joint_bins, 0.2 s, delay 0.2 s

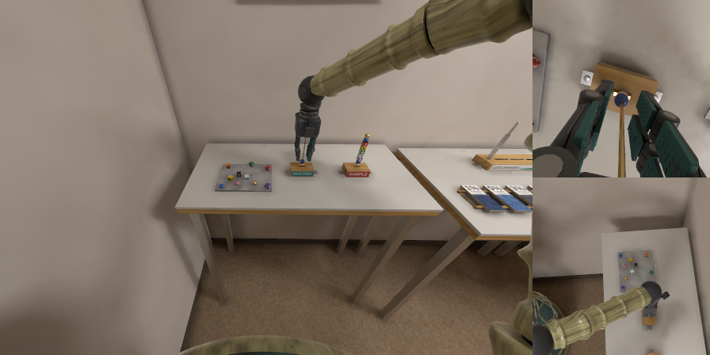R joints 138 15 29 92 -35 -59 33, 800 -123 89, 0 0 -100, 1 -100 0, 30. Torso joints 536. Camera 136 2 497, 78 2 -62, 3 -100 0

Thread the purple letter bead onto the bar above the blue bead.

134 130 131 125 130 118 127 67 128
